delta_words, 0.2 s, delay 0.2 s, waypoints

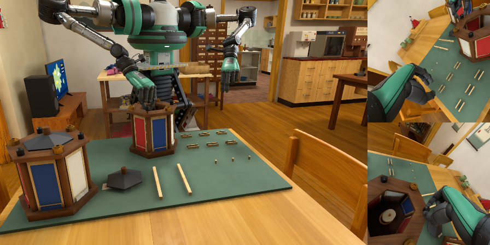R -138 250 869, 0 100 0, 85 0 -53, 3, tips 15 35 124, 16 60 124, 7 45 62, -10 42 56, -22 41 51. L 184 220 1054, 0 100 0, 19 0 98, 20, tips 15 -29 125, 24 -64 126, 6 -64 125, -10 -40 66, -22 -39 60. Base. Camera 468, 0 34 94, 100 0 0

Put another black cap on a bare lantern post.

R down 8 tipaway 0 close 2t501515495i502487495m500500500r500500500l500500500 L away 1 tipaway 1 cw 1 open 1t501500500m499499499r500499500l500500500 B500500500
